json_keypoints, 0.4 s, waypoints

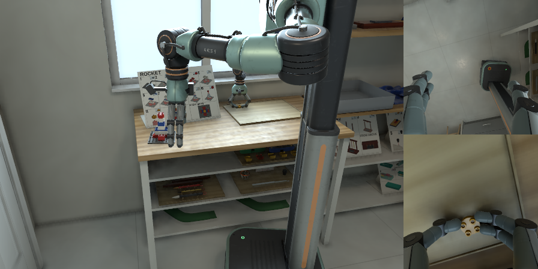R 182 -645 7, 0 0 -100, 100 4 0, 23, tips 0 -23 129, 12 14 129, -12 20 130. L 367 395 336, 0 0 -100, 0 -100 0, 126, tips 0 75 145, 12 -74 147, -12 -74 147. Base. Camera 228 1218 717, 9 -90 -43, -100 -9 -1
{"right": {"points": [182.2, -645.4, 127.1, 160.8, -646.1, 7.2, 203.3, -644.6, 7.1], "thumb": [0.0, -22.8, 128.7], "index": [11.5, 13.6, 129.0], "middle": [-11.5, 20.1, 130.4]}, "left": {"points": [367.7, 395.0, 455.9, 367.4, 321.9, 335.9, 367.4, 468.0, 335.9], "thumb": [0.0, 75.1, 145.4], "index": [11.5, -74.1, 146.5], "middle": [-11.5, -74.1, 146.5]}, "base": [0.0, 0.0, 0.000]}

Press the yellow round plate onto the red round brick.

{"right": {"points": [182.2, -645.3, 127.2, 168.8, -645.7, 7.2, 195.5, -644.7, 7.2], "thumb": [0.0, -18.4, 128.0], "index": [11.5, 11.0, 128.3], "middle": [-11.5, 13.1, 128.6]}, "left": {"points": [367.6, 395.0, 455.9, 367.5, 322.0, 335.9, 367.6, 468.1, 335.9]}, "base": [0.1, 0.2, 0.000]}
